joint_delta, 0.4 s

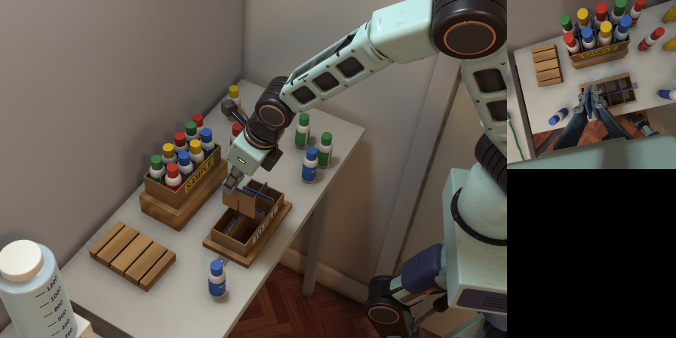R joints -29 25 -33 121 18 20 7, 523 -31 166, 32 -13 -94, -37 -93 0, 1. Torso joints 371. Camera 373 817 1153, 8 -67 -74, -99 -15 3

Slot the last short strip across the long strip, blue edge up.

R529517533506517472480499
